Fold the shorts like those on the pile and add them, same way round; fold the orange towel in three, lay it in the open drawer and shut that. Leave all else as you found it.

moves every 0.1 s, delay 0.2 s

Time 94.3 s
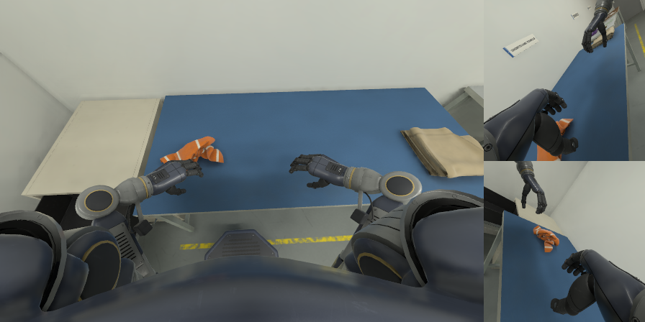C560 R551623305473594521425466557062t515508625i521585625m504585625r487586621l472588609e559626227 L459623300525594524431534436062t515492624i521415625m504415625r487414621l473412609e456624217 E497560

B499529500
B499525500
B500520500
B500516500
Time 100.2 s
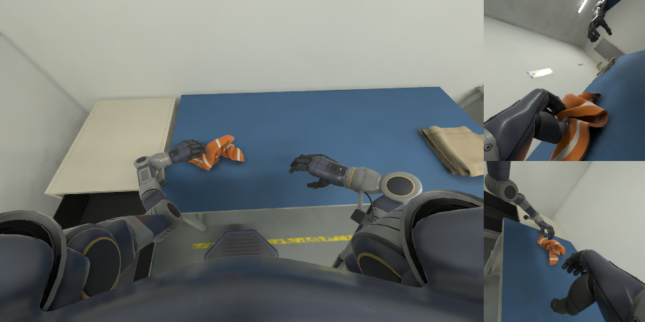C560 R551623305473594521425466557062t515508625i521585625m504585625r487586621l472588609e558626227 L454659351566563541439577482000t517454619i521437625m504440623r487439621l472437609e442623270 E497560

Lt502483491i500518493m501507498
Lt502480490i500520493m501507498r500502500l500502500
Lt502480489m501507497
Lt502480489i498521492m500507497r500501500l500501500
Lt502479489i497521492m500508497r500502500l500502500
hold
Li499522491r500502500
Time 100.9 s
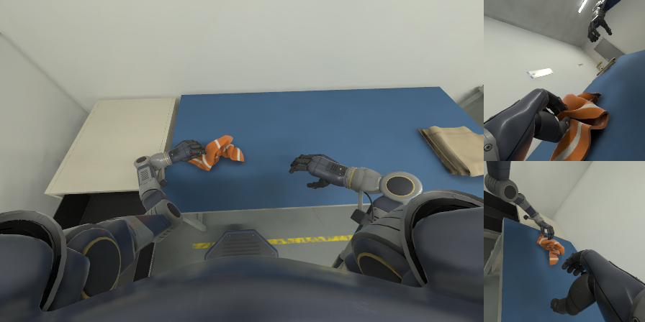C560 R551623305473594521425466557062t515508625i521585625m504585625r487586621l472588609e558626227 L454659351566563541439577482000t518453619i522438625m505442624r487443621l472441609e442623270 E497560

Lt503478488i500523491m500508497l500501500
Lr500501500l500501500
hold
Lm501508497r500501500l500501500
Lt502477488
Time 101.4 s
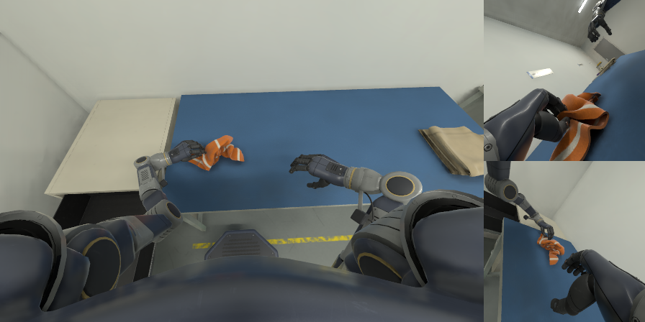C560 R551623305473594521425466557062t515508625i521585625m504585625r487586621l472588609e558626227 L454659351567563541439577482000t517453620i522438626m503443624r487446621l472444609e442623270 E497560

Lt502477487m501508496r500501500l500501500
Li497524491r500501500
Lt502477487m501509496l500501500
L501497499
L501490498499500502500i502525490r500501500
L500482498498499503500
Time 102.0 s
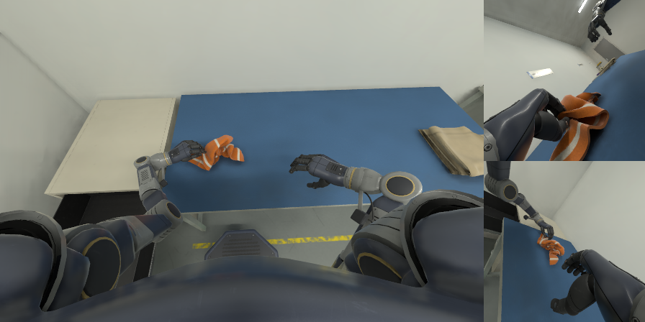C560 R551623305473594521425466557062t515508625i521585625m504585625r487586621l472588609e558626227 L454659351567563541439577482000t516452620i518437626m504445624r487447621l472445609e442623270 E497560

L500477499497498504500t503476486i500525490l500501500
L501475499496498504500t500476486m500508496r500501500
L501474498496498504500
L501475498497498504500
